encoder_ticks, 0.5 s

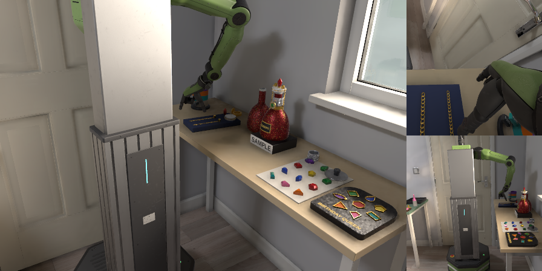R joints -60 65 94 10 27, 194 -444 830, 11 -17 -98, 80 60 -1, 72, tips 15 -12 123, 15 106 124, 6 43 74, -10 40 66. Torso joints 829. Base. Camera -1059 459 1378, 72 -56 -41, -61 -80 2
1362,2786,3121,2162,2360,72,15,-12,123,15,106,124,6,43,74,-10,40,66,829,0,0,2048

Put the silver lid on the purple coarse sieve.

1362,2785,3120,2162,2359,72,15,-12,124,15,106,124,6,43,74,-10,40,65,829,0,0,1862
